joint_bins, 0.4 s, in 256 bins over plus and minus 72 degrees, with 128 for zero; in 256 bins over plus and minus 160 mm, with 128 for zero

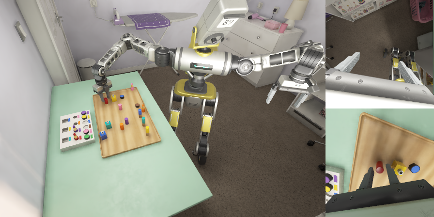R joints 86 124 -103 107 -93 74 -81, 157 -579 48, 0 0 -100, -90 44 0, 35. L joints 20 110 5 120 120 -101 31, 282 372 297, 0 0 -100, 0 -100 0, 110. Torso joints 341. Base. Camera 974 -52 781, -73 -13 -67, -19 98 3

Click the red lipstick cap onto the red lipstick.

128 127 125 127 127 124 128 82 128 128 128 128 128 128 128 255 128 128 128 128
